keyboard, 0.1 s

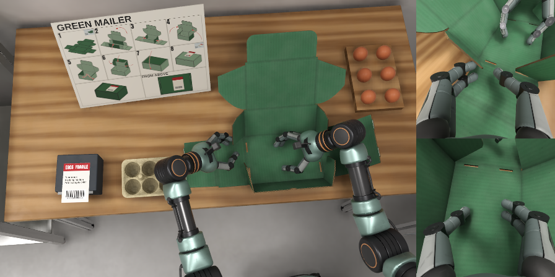R 228 1299 336, -61 79 -5, -21 -10 97, 56, tips 0 -37 146, 12 35 146, -12 36 146. L 68 1276 353, 71 57 41, 46 6 -88, 28, tips 0 23 146, 12 -24 147, -12 -21 146. Base. Camera 1322, 0 96 29, 100 0 0

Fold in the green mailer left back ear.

R> z3
